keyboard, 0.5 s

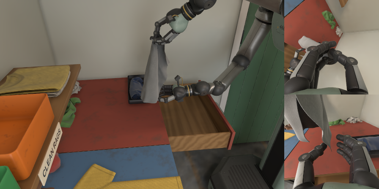R 64 602 911, -99 17 -3, -3 -1 100, 26, tips 0 -22 145, 23 21 147, 0 22 147, -23 21 147. L 50 270 840, -70 66 26, -45 -69 56, 0, tips 0 2 142, 23 3 143, 0 -14 149, -23 2 143. Base. Camera 1511, -1 54 84, 100 3 0

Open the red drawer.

R> x11 thumb 0 5 0 index 0 -4 1 middle 0 -6 0 ring 0 -5 0
